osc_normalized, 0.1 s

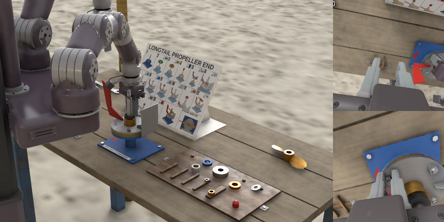R 410 201 106, 0 0 -100, 18 -98 0, 13. L 401 414 307, 0 0 -100, 26 -96 0, 30. Base. Camera -368 -1420 945, 45 79 -42, 87 -50 0

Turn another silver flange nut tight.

[-0.002, 0.008, 0.000, 0.000, 0.000, 0.337, 0.40, 0.000, 0.000, 0.000, 0.000, 0.000, 0.000, 0.36, 0.000, 0.000, 0.000]
